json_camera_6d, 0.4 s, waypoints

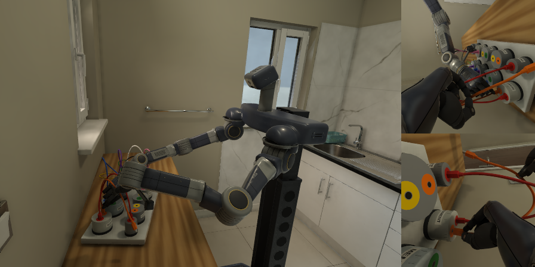R -400 300 940, -71 69 -13, 28 12 -95, 0, tips 14 40 124, 16 56 127, 7 43 72, -10 41 63, -21 39 57. L -302 211 816, -76 51 40, -33 23 -92, 0, tips 18 -38 108, 19 -52 109, 7 -45 62, -10 -44 56, -22 -42 51. Base. Camera 1504, 6 -96 -26
{"right": {"position": [-0.400, 0.300, 0.940], "rotation": [0.644, 0.713, 0.278, 0.283, 0.115, -0.952], "gripper": 0.000, "thumb": [0.014, 0.040, 0.124], "index": [0.016, 0.056, 0.127], "middle": [0.007, 0.043, 0.072], "ring": [-0.010, 0.041, 0.063], "little": [-0.021, 0.039, 0.057]}, "left": {"position": [-0.302, 0.211, 0.816], "rotation": [0.563, 0.827, 0.005, -0.326, 0.228, -0.918], "gripper": 0.000, "thumb": [0.018, -0.038, 0.108], "index": [0.019, -0.052, 0.109], "middle": [0.007, -0.045, 0.062], "ring": [-0.010, -0.044, 0.056], "little": [-0.022, -0.042, 0.051]}, "base": [0.000, 0.000, 0.000]}

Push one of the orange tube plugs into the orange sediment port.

{"right": {"position": [-0.403, 0.296, 0.939], "rotation": [0.581, 0.753, 0.310, 0.276, 0.176, -0.945], "gripper": 0.014, "thumb": [0.015, 0.028, 0.125], "index": [0.015, 0.069, 0.124], "middle": [0.006, 0.043, 0.074], "ring": [-0.010, 0.040, 0.066], "little": [-0.021, 0.039, 0.060]}, "left": {"position": [-0.301, 0.210, 0.816], "rotation": [0.561, 0.828, 0.005, -0.326, 0.226, -0.918], "gripper": 0.000, "thumb": [0.020, -0.053, 0.098], "index": [0.022, -0.038, 0.099], "middle": [0.007, -0.045, 0.062], "ring": [-0.011, -0.044, 0.056], "little": [-0.021, -0.042, 0.051]}, "base": [0.000, 0.000, 0.000]}
